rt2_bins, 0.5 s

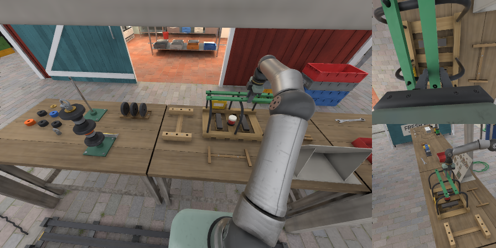R 709 -175 1092, 14 1 -99, -99 0 -14, 28. Base. Camera 13 157 1554, 70 6 -72, 8 -100 0

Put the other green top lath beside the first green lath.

0 128 128 120 128 128 128 255 128 128 128
